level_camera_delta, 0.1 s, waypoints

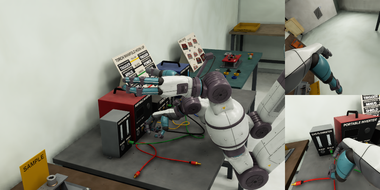R 11 776 1450, -47 79 -40, -64 1 77, 14, tips 24 34 133, 26 83 136, 9 54 92. L -24 333 1028, -87 -10 49, 49 2 87, 119, tips 21 14 152, 30 -130 154, 6 -130 154. Base. Camera 881, -2 36 93, 100 4 0

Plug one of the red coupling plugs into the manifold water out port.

R470530420498465500499t500500500m500500500 L500500500500500500500t500500500i500500500m500500500 B500500500
